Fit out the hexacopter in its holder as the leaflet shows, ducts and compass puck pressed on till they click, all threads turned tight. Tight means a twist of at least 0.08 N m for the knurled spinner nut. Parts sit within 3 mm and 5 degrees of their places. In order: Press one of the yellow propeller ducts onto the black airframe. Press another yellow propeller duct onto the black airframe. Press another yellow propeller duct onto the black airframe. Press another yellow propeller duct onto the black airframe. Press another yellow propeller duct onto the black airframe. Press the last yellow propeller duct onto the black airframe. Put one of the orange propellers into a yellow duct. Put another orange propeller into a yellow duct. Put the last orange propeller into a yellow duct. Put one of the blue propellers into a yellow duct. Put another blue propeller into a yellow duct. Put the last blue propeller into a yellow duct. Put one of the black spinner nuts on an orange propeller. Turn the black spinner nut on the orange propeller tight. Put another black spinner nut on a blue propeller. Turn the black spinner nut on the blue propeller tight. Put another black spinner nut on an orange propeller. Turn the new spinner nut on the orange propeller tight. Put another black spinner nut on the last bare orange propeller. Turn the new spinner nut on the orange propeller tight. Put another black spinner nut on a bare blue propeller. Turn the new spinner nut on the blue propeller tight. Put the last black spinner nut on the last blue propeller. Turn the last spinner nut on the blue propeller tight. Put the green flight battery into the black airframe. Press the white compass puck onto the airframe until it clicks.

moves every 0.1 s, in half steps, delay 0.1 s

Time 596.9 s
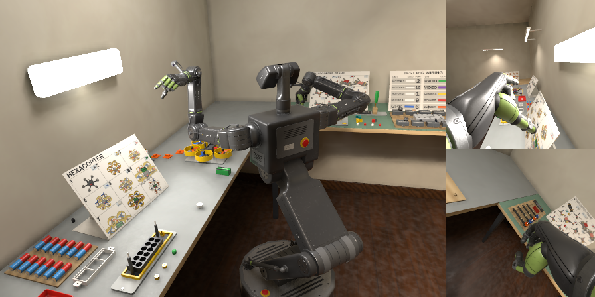C523 R608641727500600500489500599011t517529606i518565608m506544574r490540566l479539559e673622671 L424573616428553455494560580072t515512623i515395624m506456574r490459566l479461559e458636639

L574426573465476589500e469502470
L577442590459482590500e467498467
L578464604452488591500e467496467
L578490616449492590500e470500466
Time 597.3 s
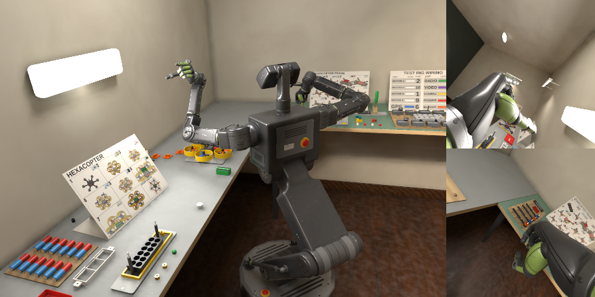C523 R608641727500600500489500599011t517529606i518565608m506544574r490540566l479539559e673622671 L440554633425485435440556557072t515512623i515395624m506456574r490459566l479461559e451636632

L570514625441500587500e469498462
L556520616435514577500e465490457
L537494582433540563500e459470448
L520452536440564538500e458454441
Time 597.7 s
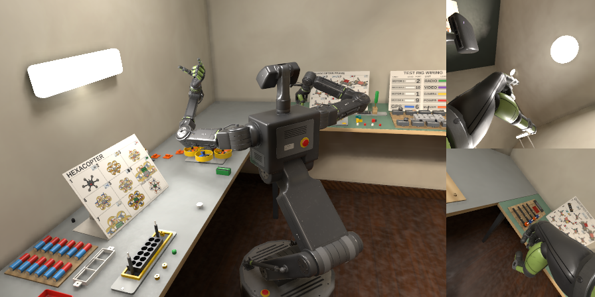C523 R607641728500600500489500599011t517529606i518565608m506544574r490540566l479539559e673622671 L458553664460415465412525540072t515512623i515395624m506456574r490459566l479461559e442634621

L514428501446574514500e462444442
L518434493451576503500e466448443
L518452501452568497500e478456445
L509468518451552489500e482462454
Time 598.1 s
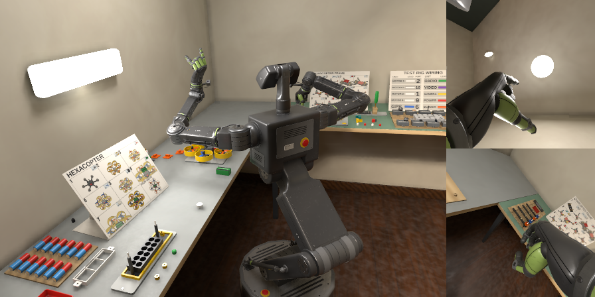C523 R608641727500600500489500599011t517529606i518565608m506544574r490540566l479539559e673622670 L461541668466407516436536568072t515512623i515395624m506456574r490459566l479461559e436625612

L493482537451532479500e488472465
L476490552452512475500e494476479
L467504565450496474500e498484489
L467512569450486476500
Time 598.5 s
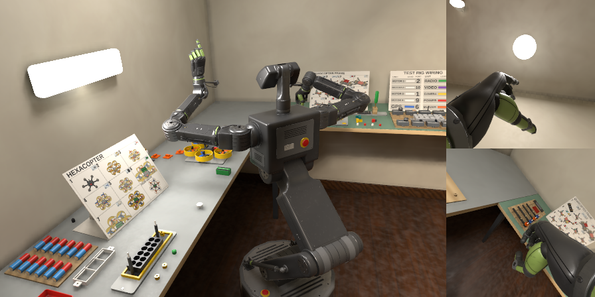C523 R607641727500600500489500599011t517529606i518565608m506544574r490540566l479539559e673622671 L460537678464426557462568563072t515512623i515395624m506456574r490459566l479461559e434618604

L471520570448484482500
L480526565447488488500
L493534562447494492500
L504538556450498497500e502486500
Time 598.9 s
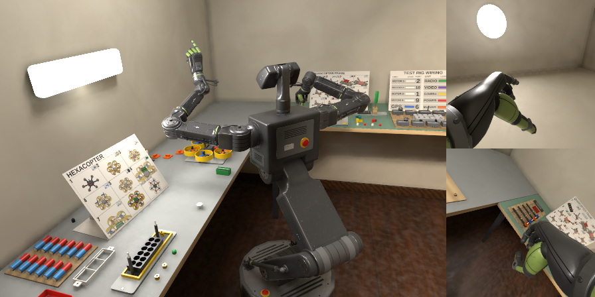C523 R608641727500600500489500599011t517529606i518565608m506544574r490540566l479539559e673622671 L454543695449459576469591528072t515512623i515395624m506456574r490459566l479461559e434615604

L515538550451502501500e503490505
L524538543454506506500e503490505
L532536535458510508500e502488500
L534532527462514507500e502488500
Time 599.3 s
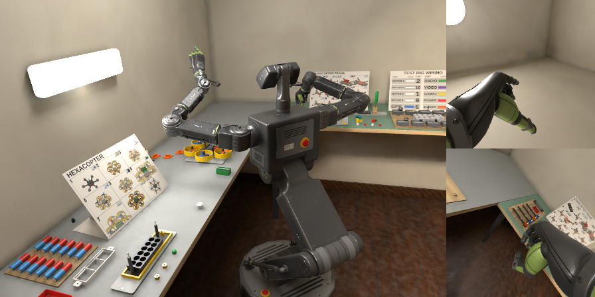C523 R607641727500600500489500599011t517529606i518565608m506544574r490540566l479539559e673622671 L457554708451489586468595494072t515512623i515395624m506456574r490459566l479461559e434612605

L531524518466514506500e503492505
L522514510471512505500e503494505
L511506506475510503500e503494505
L500494502479508502500e503498507
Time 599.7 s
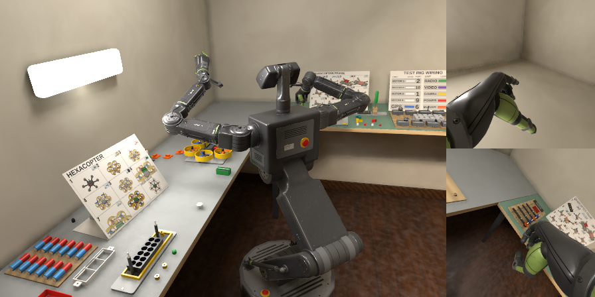C523 R608641727500600500489500599011t517529606i518565608m506544574r490540566l479539559e673622671 L464560713459511591462588473072t515512623i515395624m506456574r490459566l479461559e435611605

L494490499482508501500e502502509
L491488496484508501500e504506513
L493486493486510501500e504502511
L498484489487512502500e503500507
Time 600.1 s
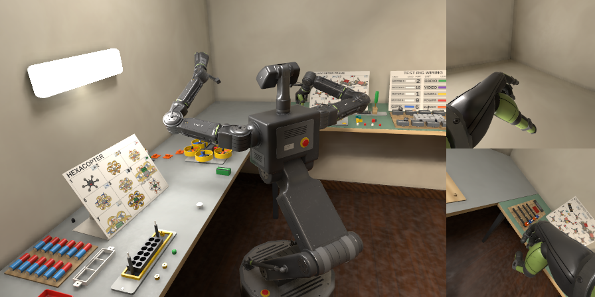C523 R607641727500600500489500599011t517529606i518565608m506544574r490540566l479539559e673622671 L464559713466524591458583462072t515512623i515395624m506456574r490459566l479461559e436611608

L501482486489514502500e502504509
L496484479489516502500e500506502
L482490466489514502500e494508489
L451504444486506499500e483512460
